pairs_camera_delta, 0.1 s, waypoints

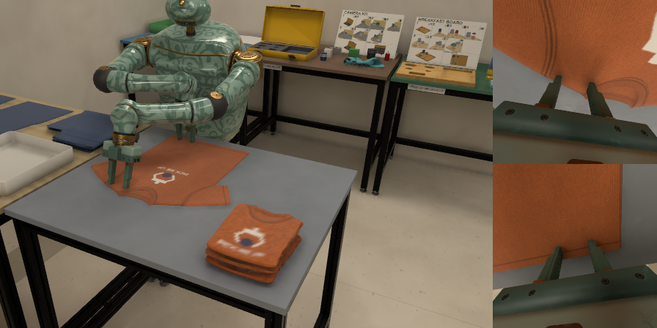R -226 -98 1650, -2 89 46, -91 -21 37, 45. L -389 56 1338, -16 97 18, 91 21 -35, 45. Base. Camera 686, 3 -89 -45

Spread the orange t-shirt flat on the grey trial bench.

R: position x=+0 y=+2 z=+0 rotation rx=+0.2 ry=-0.4 rz=+0.2 | L: position x=+0 y=+2 z=+1 rotation rx=-0.2 ry=+0.2 rz=-0.3 | base forward=+0 left=+0 turn_left=-0.1
